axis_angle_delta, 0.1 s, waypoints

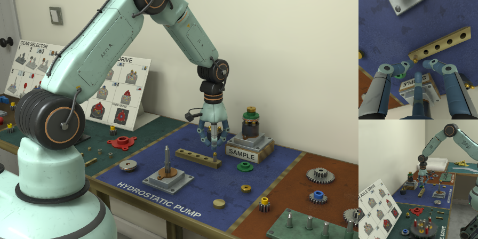R 504 -96 79, 1 0 -100, 82 57 1, 23, tips 0 -19 146, 17 10 146, -17 10 146. Base. Camera -508 -736 657, 73 57 -38, 60 -80 -3

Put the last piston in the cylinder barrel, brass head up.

position: -0.4 -0.4 -0.7; rotation: -0.04 0.00 -1.00 1.2; gripper: 2.3; thumb: 0.0 0.0 0.0; index: 0.0 0.0 0.0; middle: 0.0 0.0 0.0
base: 0.0 0.0 0.0
